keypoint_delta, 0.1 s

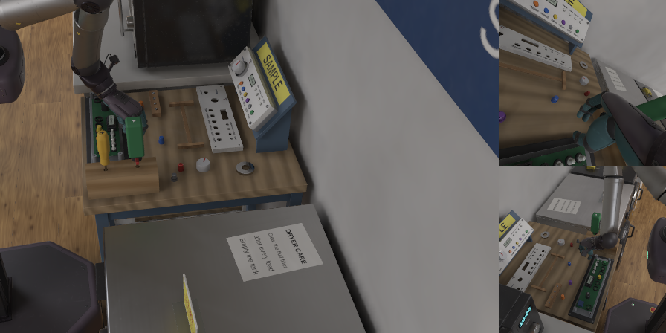R -278 1130 1459, 2 100 -2, 94 -3 -34, 25, tips 15 26 124, 24 67 126, 7 67 126, -10 40 66, -21 39 59. Base. Camera 1209, 3 65 76, 100 -5 0

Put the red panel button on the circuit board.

R558503469497500499499500506t500500500i500501500m500500500r500500500l500500500 B500500500
